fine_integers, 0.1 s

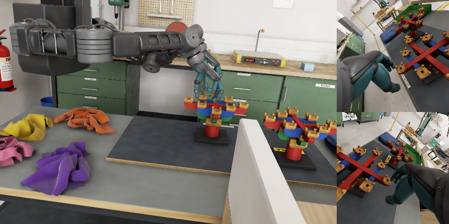R 644 -27 236, -6 0 -100, 99 12 -6, 50, tips 15 15 124, 24 79 125, 6 80 125, -10 40 66. L 611 235 240, -6 -1 -100, -99 -11 6, 50, tips 15 -15 124, 24 -81 126, 6 -80 126, -10 -41 65. Base. Camera 783 -1106 549, -24 91 -34, 96 28 7
64398,-2750,23608,-20541,-23230,624,4967,1503,1496,12431,2361,7890,12541,629,8035,12549,-979,4006,6555,61096,23518,23985,23037,-20635,-582,5032,1477,-1534,12446,2363,-8130,12591,625,-8003,12611,-983,-4074,6543,0,0,0

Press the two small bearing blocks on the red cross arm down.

60860,-5124,26507,-21248,-22794,507,4885,1498,1421,12406,2426,7898,12568,632,7868,12550,-977,4005,6564,58890,26199,26783,22631,-21367,-282,4847,1489,-1460,12442,2356,-7908,12510,625,-7803,12511,-981,-4059,6485,3,-3,2
